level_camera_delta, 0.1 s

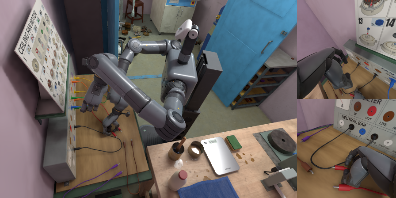R -88 940 525, 19 93 -31, -90 4 -44, 4, tips 18 30 107, 25 59 109, 6 44 75, -13 40 66. L -173 608 472, -20 96 17, 16 -14 98, 18, tips 17 -22 108, 26 -70 109, 6 -44 75, -13 -40 67. Base. Camera 951, 12 74 66, 99 -16 0

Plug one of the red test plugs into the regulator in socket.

R500500500500500500496t499502500i499495500m500500500r500500500 L500500500500500500501t500500500i500500500m500500500r500500500 B500500500
